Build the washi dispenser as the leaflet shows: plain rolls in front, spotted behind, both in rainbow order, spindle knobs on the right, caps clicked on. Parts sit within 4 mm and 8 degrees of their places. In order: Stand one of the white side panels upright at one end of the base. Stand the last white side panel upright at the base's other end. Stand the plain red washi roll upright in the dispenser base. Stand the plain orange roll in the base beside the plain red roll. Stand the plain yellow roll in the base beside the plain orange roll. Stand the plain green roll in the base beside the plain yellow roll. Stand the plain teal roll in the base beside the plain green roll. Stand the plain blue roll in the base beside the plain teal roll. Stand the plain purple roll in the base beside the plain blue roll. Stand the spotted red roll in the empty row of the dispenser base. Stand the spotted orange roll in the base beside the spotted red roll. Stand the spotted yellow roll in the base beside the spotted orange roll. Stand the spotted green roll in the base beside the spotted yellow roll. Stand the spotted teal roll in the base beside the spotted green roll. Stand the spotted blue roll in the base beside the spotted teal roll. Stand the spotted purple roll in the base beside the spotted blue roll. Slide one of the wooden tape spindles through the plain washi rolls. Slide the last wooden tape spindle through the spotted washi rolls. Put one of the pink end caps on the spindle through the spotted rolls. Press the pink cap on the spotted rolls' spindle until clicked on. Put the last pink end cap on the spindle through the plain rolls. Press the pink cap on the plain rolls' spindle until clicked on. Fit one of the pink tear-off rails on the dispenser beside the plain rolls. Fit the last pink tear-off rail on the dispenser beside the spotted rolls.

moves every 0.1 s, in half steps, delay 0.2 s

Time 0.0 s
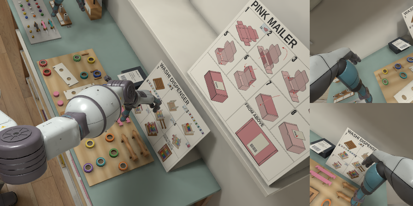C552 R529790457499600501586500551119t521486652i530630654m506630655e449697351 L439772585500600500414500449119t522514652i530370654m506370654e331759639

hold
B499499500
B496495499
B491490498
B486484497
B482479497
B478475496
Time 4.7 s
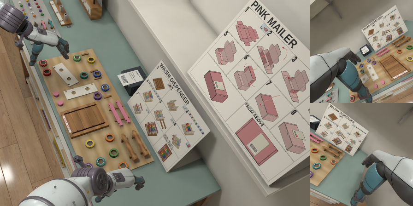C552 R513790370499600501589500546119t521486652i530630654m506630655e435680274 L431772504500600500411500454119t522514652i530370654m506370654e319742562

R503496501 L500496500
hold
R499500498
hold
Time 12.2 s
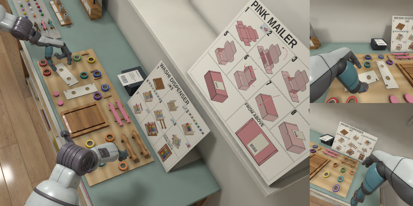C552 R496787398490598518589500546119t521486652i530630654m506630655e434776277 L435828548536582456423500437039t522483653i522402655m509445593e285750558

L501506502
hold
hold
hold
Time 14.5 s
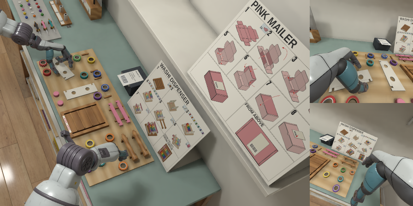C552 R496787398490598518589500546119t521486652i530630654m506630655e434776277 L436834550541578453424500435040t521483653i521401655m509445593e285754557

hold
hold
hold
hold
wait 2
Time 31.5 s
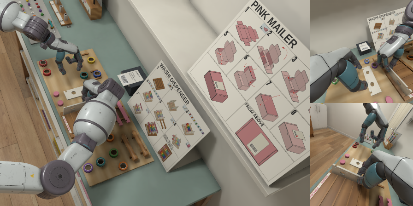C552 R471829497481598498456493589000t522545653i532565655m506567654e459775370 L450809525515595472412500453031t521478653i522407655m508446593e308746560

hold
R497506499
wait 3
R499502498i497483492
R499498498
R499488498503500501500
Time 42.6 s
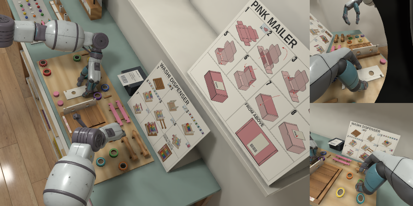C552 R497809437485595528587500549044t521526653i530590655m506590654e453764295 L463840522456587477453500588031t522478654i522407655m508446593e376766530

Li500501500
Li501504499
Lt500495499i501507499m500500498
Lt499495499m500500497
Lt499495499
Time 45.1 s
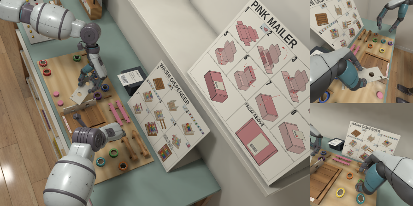C552 R498809437485595528587500549044t521526653i530590655m506590654e453764296 L470814505454583468412463531018t521469653i523416654m509444579e362747546

R488492516503496485500 L513486474500450525500
R471484534506492474500 L511488475497450524500
R454476557510490465500 L511490478496452525500e511484496
R440468577512488459500e500536532 L508492482493452524500
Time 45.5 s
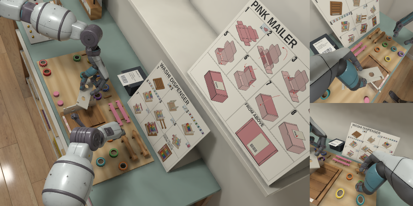C552 R497808438489595529586495550044t521526653i530590655m506590654e452765296 L473811498453575454415447499018t521469653i523416654m509444579e364743545

R434466587513486458500e502542545 L507494484492452523500
R436466586516484459500 L505496488489452522500
R438474578517484461500 L501500490487452521500
R448478568516486466500 L499498494485452518500
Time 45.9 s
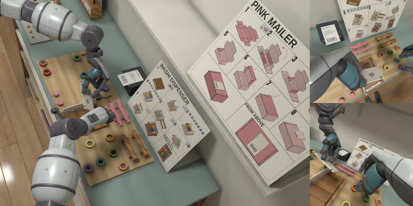C552 R487802453513592536577468555044t521526653i530590655m506590654e452772302 L475809493461565435431432474018t521469653i523416655m509444579e366740545

R459488557513488474500 L497500495485456515500t501482496i502518495m500500499
R471496543508492486500e494528526 L497500499488468511500t502485496i502515496
R483500528506496494500e500514521 L500500500490480508500t501491498i501509498
R495502512e500504509 L502500499496490505500t501493498i501507498
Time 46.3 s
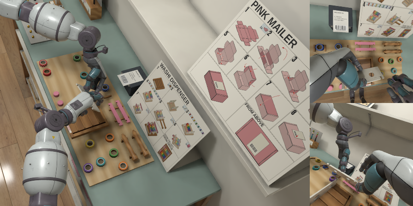C552 R477797467529583548561445558044t521526653i530590655m506590654e450783310 L476808491477553418452421462018t521469653i523416654m509444579e362742547

R499504503500500500500e497504504
hold
hold
hold
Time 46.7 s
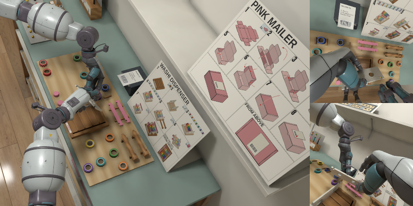C552 R475797471531581550558442557044t521526653i530590655m506590654e450784313 L476808491483549414459418461019t522469653i523416654m509444578e361743547

hold
hold
hold
R501510506501502502500t500504500i500497500m500497500
R505522513501506502500t500506500i500495500m500495500
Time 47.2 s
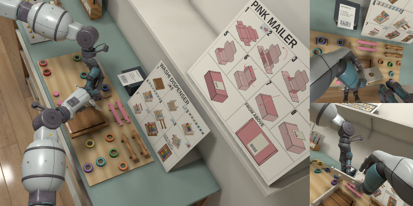C552 R474797471531581550558442557044t521526653i530590655m506590654e450784313 L476808491483549414459418461019t522469653i523416654m509444578e361743547

R510536522501506502500 L500500500
R516540525501506502500t500504500i500495500m500495500
R514534522t500503500i500495500m500495500
R509524513t500503500i500495500m500495500e498510513
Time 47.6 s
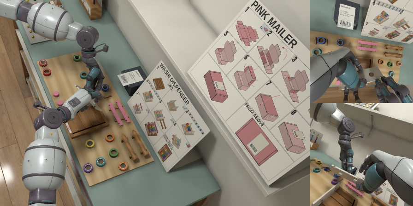C552 R476802474531581549561443555034t521531653i530586655m506586654e449788316 L476808491483549414459418461019t522469653i523416654m509444578e361743547

R503512505t500503500i500495500m500495500e500502504
Rt500504500i500495500m500495500e501500502
Ri500495500m500495500
Rt500504500i500495500m500495500
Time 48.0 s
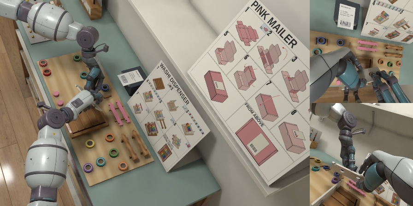C552 R478806477532581549562443554024t522535653i530579655m506579654e448791319 L476808491483549414459418461019t522469653i523416654m509444578e361743547

Rt500504500i500495500m500495500
Rt500504500i500495500m500495500
Rt500504500i500495500m500495500
Rt500504500i500495500m500495500
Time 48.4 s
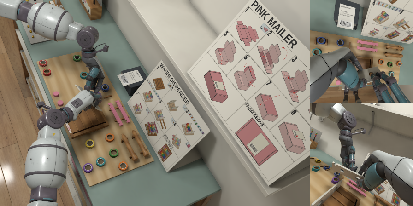C552 R478806477532581549562443554013t522539653i530573655m506573654e448791319 L476808491483549414459418461019t522469653i523416654m509444578e361743547

Rt500504500i500494500m500495500
Rt500504500i500495500m500495500
Rt500501500i500498499m500499500
Rt500509497i499494497m500498498
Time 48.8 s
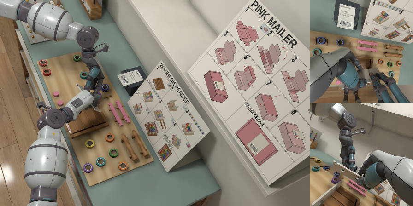C552 R478806477532581549562443554004t522543653i530568655m506567655e448791319 L476808491483549414459418461019t522469653i523415654m509444578e361743547

R500500500t501518494i499489495m501496497
Rt502523491i499485493m501494496
hold
Ri500484494m500493497
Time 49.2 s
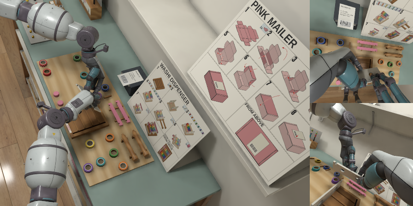C552 R478806477532581549562443554001t522545653i529567654m506566654e448791319 L476808491483549414459418461019t522469652i523415654m509444578e361743547

hold
hold
Lt501493499
Lt500497499i500503499m500501504
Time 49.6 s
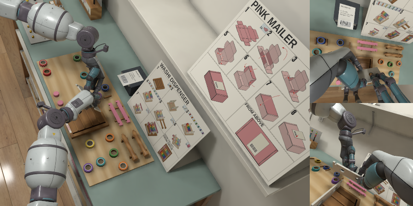C552 R478806477532581549562443554000t522545653i531566655m506566654e448791319 L476808491483549414459418461019t521469652i523416654m509444578e361743547

Lt500503500i499497500m500502509
Lt500507501i499492501m499500510
Lt500508501i499491501m499499509
Lm500500507
hold
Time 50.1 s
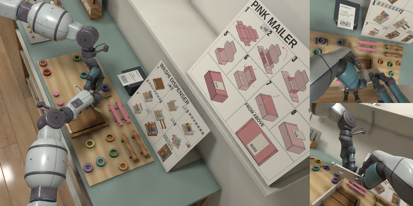C552 R478806477532581549562443554000t522545653i531566655m506566654e448791319 L476808491483549414459418461025t521473653i522410655m509446588e361743547

Lm500500502
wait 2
L501498502
L502494508
L503490517502500499500
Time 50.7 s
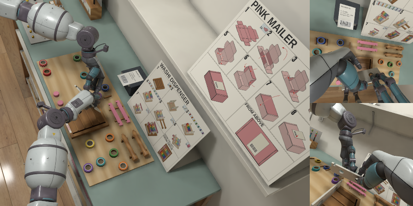C552 R478806477532581549562443554000t522545653i531566655m506566654e448791319 L476808491483549414459418461031t521477653i522406655m509446593e361743547

L500484530507504496500
L496482539516508491500e490470510
R502500499498494501500 L481486545530514484500
R503500501494484506500 L460494547542518477500
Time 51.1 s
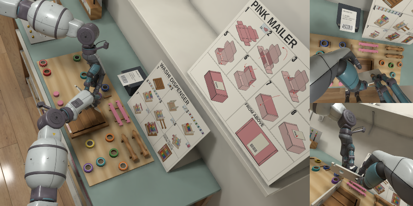C552 R478806477532581549562443554000t522545653i531566655m506566654e448791319 L477806495483552416456420459031t521477653i522406655m509446593e360742548

R507504501488468511500 L438500557547522469500
R510504501481456515500 L425504567547522465500
R512506498481456515500 L427508563539520467500e392480539
R512506498483460514500e556378499 L438508553532518471500e402486529
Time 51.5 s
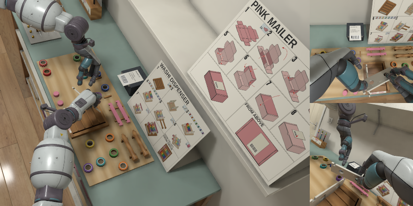C552 R478807477520585548555449567000t522545653i531566655m506566654e452784317 L468806507485577438437444446031t521477653i522406655m509446593e350734553

R514512497484464513500e551378510 L446508546527516474500e407494522
R517508497485466510500e547380522 L457504538522514474500
R512512498484470509500 L466506526517512477500
R512510500486472508500e528414535 L472504520513510479500
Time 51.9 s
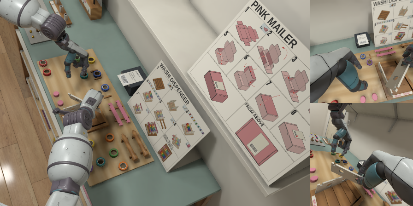C552 R479809476501592540537463585000t522545653i531566655m506566654e463761317 L455808519497591459421473445031t521477653i522406655m509446593e329731560

R513508499485472506500e519446535 L474502519513510479500
R513512499482470505500e511482537 L478504514513508482500
R512518500481466506500t503522492e505522543 L486504508508506486500
R513516502481460506500e501538552 L494498506507506487500
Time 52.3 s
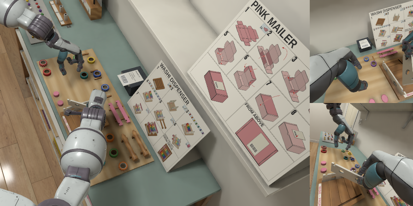C552 R482812476490595529520473594000t522545653i531566655m506566654e469744323 L450809524509595469414492449031t521477653i522406655m509446593e315732562

R513522499477454504500e504534569 L496504505504504491500
R513522502473448501500e506514590
R510520506470444499500e509498607 L498500501
R507518505470442496500e508488617
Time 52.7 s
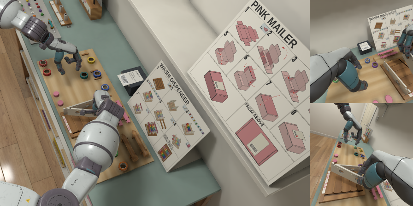C552 R484816475481598510491488599000t522545653i531566655m506566654e470749333 L449809525515595473413500452031t521477653i522406655m509446593e309733562

R503520505471448493500
R503518505476456493500
R501520502483470494500
R502518499491484496500
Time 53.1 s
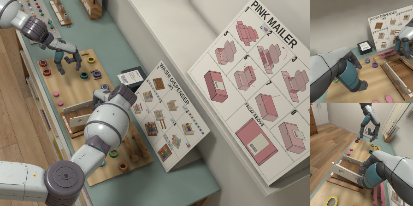C552 R485820475485598485455507589000t522545653i531566655m506566654e471749355 L449809525515595473413500451031t521477653i522406655m509446593e309733562

R502512499
hold
R500500500499500498500
hold
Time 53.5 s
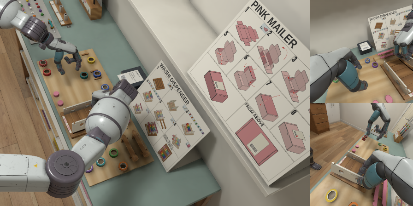C552 R485823475489597478446513583000t522545653i531566655m506566654e470749364 L448809525515595473413500452031t521477653i522406655m509446593e309733562

hold
hold
hold
hold
hold
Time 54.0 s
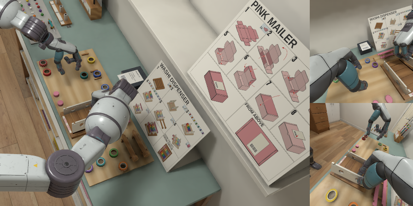C552 R485823475490597478446513583000t522545653i531566655m506566654e470748364 L448809525515595473413500451031t521477653i522406655m509446593e309733562

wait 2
R502506499504504503500
R503512498506506503500
R504516495507508505500
R503514498507508505500
R502512499
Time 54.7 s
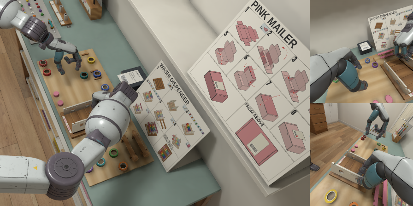C552 R486824475488597481448510585000t522545653i531566655m506566654e470750362 L448809525515595473413500451031t521477653i522406655m509446593e309734562

R500508500
R498508501502500499500
R498508501
R499506503
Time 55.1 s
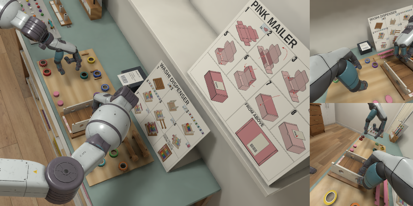C552 R486827475485598484450507586000t522545653i531566655m506566654e469752360 L449809525515595473413500451031t521477653i522406655m509446593e309733562

R499504503
R497504504t504522493i498484493
hold
R503502501504500503500
